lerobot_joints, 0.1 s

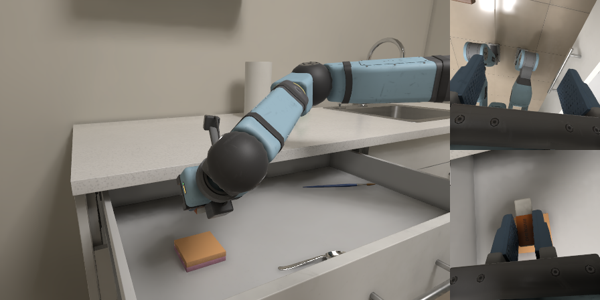R joints 86 49 -98 87 46 -112 -55, 659 -497 123, -1 -79 -61, -100 1 0, 21. L joints 96 5 -89 86 -84 92 -99, 550 -87 226, 0 0 -100, 0 -100 0, 94. Torso joints 186. Camera 827 -63 340, -43 -86 -27, -89 45 0
{"right_j1.pos": 85.5, "right_j2.pos": 48.8, "right_j3.pos": -97.9, "right_j4.pos": 86.8, "right_j5.pos": 46.1, "right_j6.pos": -111.5, "right_j7.pos": -55.0, "right_grip.pos": 22, "left_j1.pos": 96.4, "left_j2.pos": 5.5, "left_j3.pos": -88.9, "left_j4.pos": 86.3, "left_j5.pos": -83.8, "left_j6.pos": 92.1, "left_j7.pos": -99.0, "left_grip.pos": 100, "t1.pos": 185.8}

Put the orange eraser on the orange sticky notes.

{"right_j1.pos": 82.3, "right_j2.pos": 47.7, "right_j3.pos": -97.9, "right_j4.pos": 85.4, "right_j5.pos": 45.4, "right_j6.pos": -109.4, "right_j7.pos": -52.8, "right_grip.pos": 16, "left_j1.pos": 96.3, "left_j2.pos": 5.5, "left_j3.pos": -88.9, "left_j4.pos": 86.3, "left_j5.pos": -83.8, "left_j6.pos": 92.1, "left_j7.pos": -99.0, "left_grip.pos": 100, "t1.pos": 185.9}
